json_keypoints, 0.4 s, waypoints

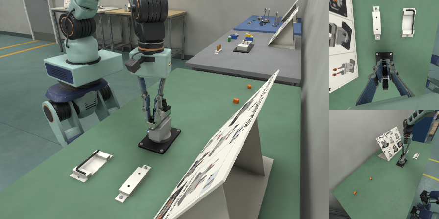R 538 -150 122, -1 0 -100, -91 -40 1, 15. Base. Camera 919 -599 455, -53 70 -48, 80 60 0
{"arm": {"points": [539.0, -149.0, 241.6, 553.8, -142.5, 121.5, 521.8, -156.6, 121.8]}, "base": [0.0, 0.0, 0.000]}

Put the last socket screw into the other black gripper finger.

{"arm": {"points": [541.3, -147.7, 241.6, 550.5, -139.1, 121.5, 529.3, -157.1, 121.8]}, "base": [0.0, 0.1, 0.000]}
